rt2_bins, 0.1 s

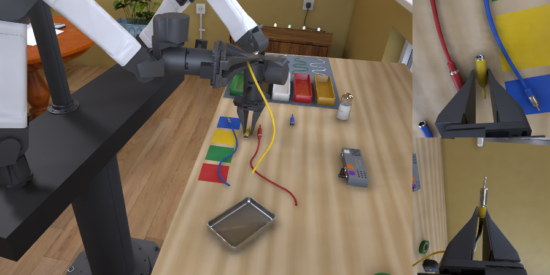R 490 24 278, 97 23 -5, 6 -3 100, 8. L 473 144 13, 6 -9 -99, -100 3 -6, 19. Camera 604 -698 541, -25 80 -55, 95 30 1

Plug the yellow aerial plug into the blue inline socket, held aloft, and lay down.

0 128 128 128 128 128 128 255 128 128 128 128 128 128 160
